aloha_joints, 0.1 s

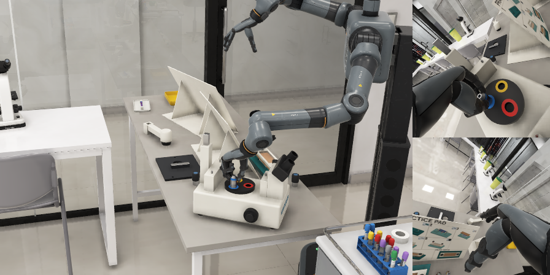R joints 97 38 -66 87 -113 87 -111, 563 68 493, 0 0 -100, 100 0 0, 96, tips 17 -13 122, 29 106 123, 6 107 125, -18 107 121. L joints 3 55 6 72 83 -61 -50, 502 576 153, 1 -1 -100, -91 42 -1, 16, tips 18 -30 123, 25 -63 124, 6 -63 125, -14 -43 57. Torso joints 845. Base. Camera 279 2343 1059, 17 -90 -39, -98 -19 2
[0.056, 0.960, 0.112, 1.251, 1.440, -1.070, -0.881, 0.17, 0.018, -0.030, 0.123, 0.025, -0.063, 0.124, 0.006, -0.063, 0.125, -0.014, -0.043, 0.057, 1.689, 0.667, -1.158, 1.523, -1.968, 1.516, -1.943, 1.00, 0.017, -0.013, 0.122, 0.029, 0.106, 0.123, 0.006, 0.107, 0.125, -0.018, 0.107, 0.121, 0.845, 0.000, 0.000, 0.000]

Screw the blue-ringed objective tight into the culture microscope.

[0.015, 0.957, 0.117, 1.308, 1.385, -1.017, -0.750, 0.19, 0.018, -0.030, 0.123, 0.025, -0.064, 0.124, 0.006, -0.065, 0.125, -0.014, -0.041, 0.057, 1.690, 0.668, -1.158, 1.525, -1.968, 1.517, -1.941, 1.00, 0.017, -0.013, 0.122, 0.029, 0.106, 0.124, 0.006, 0.107, 0.125, -0.018, 0.107, 0.121, 0.845, 0.000, 0.000, 0.000]
